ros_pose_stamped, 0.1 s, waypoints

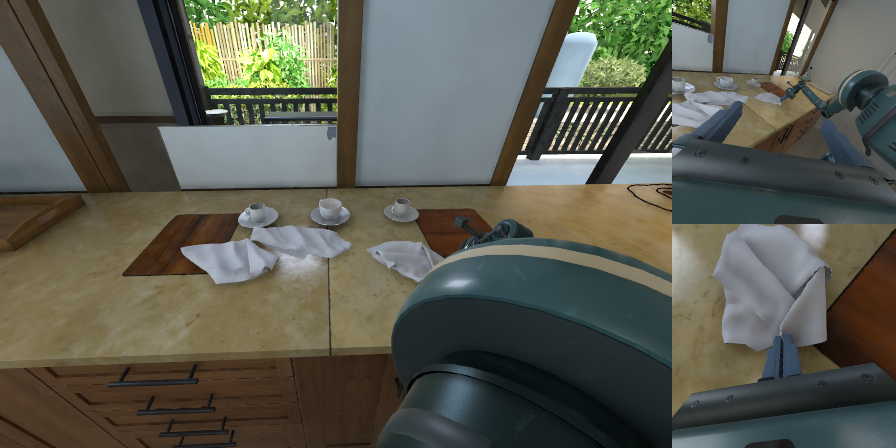R 233 -662 17, 57 4 -82, 11 -99 2, 2. L 435 75 323, -18 -98 -7, -98 17 13, 110. Head -47 34. Camera 89 -65 527, 56 -61 -55, -73 -68 0
right_pose: {position: {x: 0.2331, y: -0.6623, z: 0.0171}, orientation: {x: -0.952, y: -0.055, z: -0.299, w: 0.006}}
right_gripper: {position: 0.0019}
left_pose: {position: {x: 0.4353, y: 0.0745, z: 0.3229}, orientation: {x: 0.504, y: -0.530, z: 0.404, w: 0.550}}
left_gripper: {position: 0.1100}
head: {pan: -0.825, tilt: 0.587}

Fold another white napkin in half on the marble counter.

right_pose: {position: {x: 0.2368, y: -0.6589, z: 0.0271}, orientation: {x: -0.952, y: -0.055, z: -0.300, w: 0.009}}
right_gripper: {position: 0.0000}
left_pose: {position: {x: 0.4337, y: 0.0704, z: 0.3209}, orientation: {x: 0.504, y: -0.530, z: 0.404, w: 0.550}}
left_gripper: {position: 0.0760}
